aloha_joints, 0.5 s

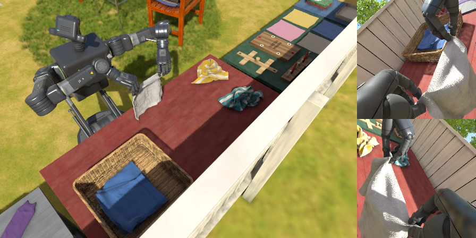R joints 121 22 -81 106 85 -66 43, 454 76 1044, 9 10 -99, 65 75 14, 1, tips 14 37 125, 21 54 127, 7 53 128, -13 47 122, -28 49 110. L joints 119 77 -75 117 105 -72 6, 442 274 1043, 11 -8 -99, -78 61 -14, 0, tips 19 -43 124, 24 -60 126, 3 -50 126, -13 -47 122, -27 -50 109. Torso joints 175. Base. Camera 1265 -360 1951, -45 42 -79, 67 74 2
[2.076, 1.348, -1.315, 2.035, 1.831, -1.263, 0.113, 0.00, 0.019, -0.043, 0.124, 0.024, -0.060, 0.126, 0.003, -0.050, 0.126, -0.013, -0.047, 0.122, -0.027, -0.050, 0.109, 2.117, 0.387, -1.407, 1.852, 1.483, -1.146, 0.743, 0.01, 0.014, 0.037, 0.125, 0.021, 0.054, 0.127, 0.007, 0.053, 0.128, -0.013, 0.047, 0.122, -0.028, 0.049, 0.110, 0.175, 0.000, 0.000, 0.000]

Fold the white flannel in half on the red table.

[1.969, 1.367, -1.367, 2.054, 1.759, -1.148, 0.077, 0.00, 0.020, -0.079, 0.104, 0.020, -0.039, 0.117, 0.005, -0.038, 0.119, -0.013, -0.048, 0.122, -0.027, -0.050, 0.109, 2.036, 0.388, -1.476, 1.859, 1.391, -1.078, 0.747, 0.00, 0.020, 0.077, 0.104, 0.019, 0.029, 0.115, 0.005, 0.037, 0.119, -0.013, 0.047, 0.122, -0.028, 0.049, 0.110, 0.176, 0.000, 0.000, 0.000]
